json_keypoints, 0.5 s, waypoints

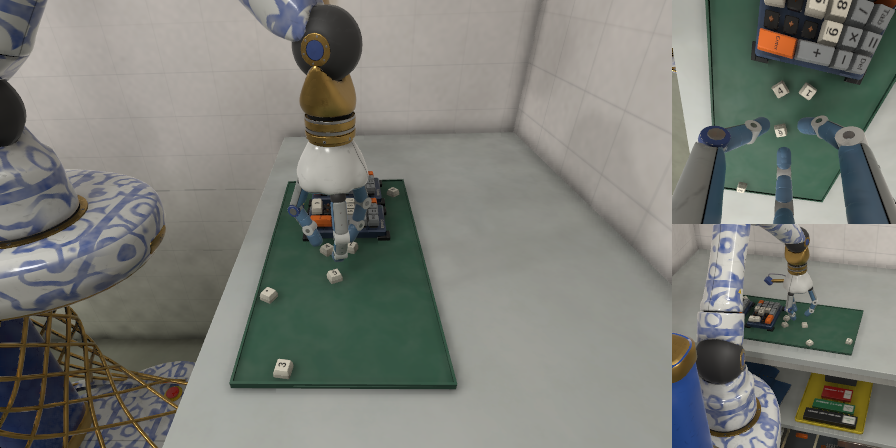R 530 -50 58, 0 0 -100, 95 -31 0, 37, tips 0 -27 147, 23 13 146, -23 13 147. Base. Camera 554 -497 372, -4 84 -54, 100 3 -3
{"arm": {"points": [530.6, -49.7, 177.9, 503.0, -41.0, 57.9, 557.5, -58.7, 57.8], "thumb": [0.0, -26.8, 146.9], "index": [22.7, 13.4, 146.4], "middle": [-23.2, 13.5, 146.8]}, "base": [0.0, 0.0, 0.000]}

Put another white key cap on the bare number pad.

{"arm": {"points": [526.7, -68.6, 157.7, 499.1, -59.3, 37.8, 552.9, -80.0, 37.7], "thumb": [0.0, -26.9, 146.9], "index": [22.8, 13.7, 146.7], "middle": [-23.3, 13.6, 146.7]}}
